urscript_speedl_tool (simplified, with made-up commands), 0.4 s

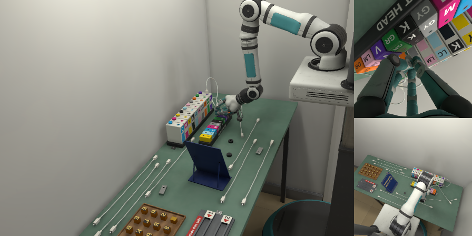R 137 876 1648, -72 58 38, -52 -82 26, 3, tips 0 -7 141, 10 -3 152, 7 7 144, -9 7 144, -13 -4 149. Base. Camera 1775, -5 48 88, 99 10 0

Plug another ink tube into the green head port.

speedl(in_tool([0.005, -0.029, 0.015, -0.08, 0.00, 0.00]), a=5)
rq_move(255)
set_thumb([0.000, 0.000, 0.000])
set_index([0.000, 0.000, 0.000])
set_middle([0.000, 0.000, 0.000])
set_ring([0.000, 0.000, 0.000])
set_little([0.000, 0.000, 0.000])
set_base([0.000, 0.000, 0.000])
